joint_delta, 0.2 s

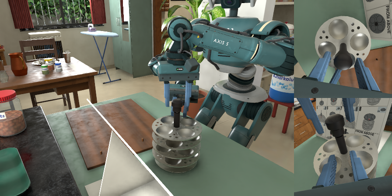R joints 64 -4 -80 84 10 -46 -124, 515 246 952, 65 68 -34, 72 -69 0, 28. L joints 91 41 -73 75 86 -107 -84, 548 279 1010, 0 0 -100, 89 -46 0, 49. Torso joints 349. Base. Camera 911 763 1270, -44 -82 -38, -88 48 -3

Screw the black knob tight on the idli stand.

R514500506507516489495500 L526500472494521505605494 T488
